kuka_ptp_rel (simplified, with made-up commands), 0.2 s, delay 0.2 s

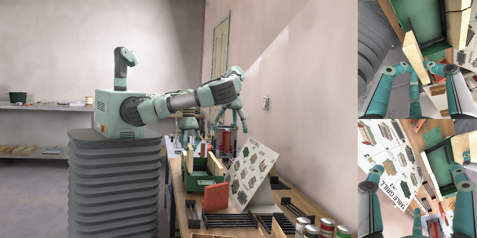R joints 116 51 -95 101 -116 125 86, 472 -292 312, 2 1 -100, -19 98 0, 142, tips 0 -82 147, 71 41 147, -71 41 147. L joints 94 -12 -83 101 -119 102 67, 302 -201 203, -4 -19 -98, 97 -25 1, 13, tips 0 21 146, 9 -9 143, -1 -10 140. Torso joints 356. Base. Camera -407 -1440 517, 46 88 -12, 89 -46 4

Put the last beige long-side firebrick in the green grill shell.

L: PTP_REL {A1 -1.77, A2 -0.25, A3 -1.75, A4 0.11, A5 -1.43, A6 -1.32, A7 0.86}
L: GRIP(0.2)
